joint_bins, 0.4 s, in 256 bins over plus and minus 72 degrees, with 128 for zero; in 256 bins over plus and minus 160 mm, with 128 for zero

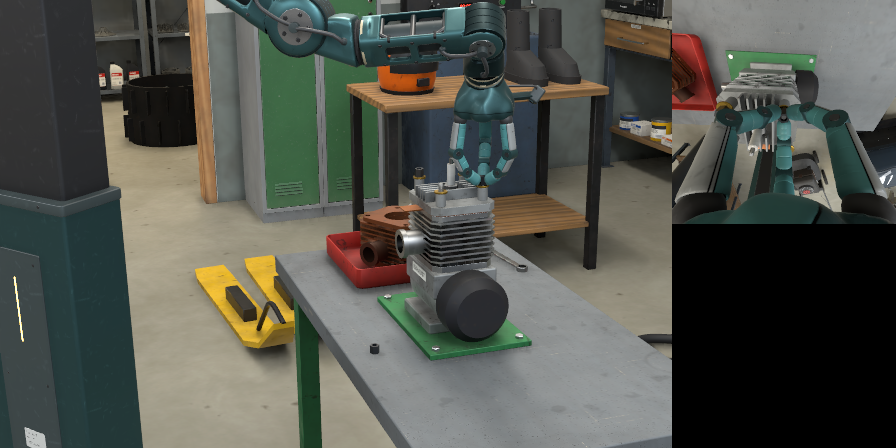R joints 67 48 47 40 -94 93, 360 -470 258, 0 0 -100, -92 -39 0, 9, tips 0 -13 150, 11 6 150, -11 6 151. Torso joints 828. Base. Camera -1030 -1164 664, 78 55 -30, 57 -82 -3

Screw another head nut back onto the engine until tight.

124 109 166 103 159 207 0 128 125 129 131 130 130 125 131 131 128 128 128 128
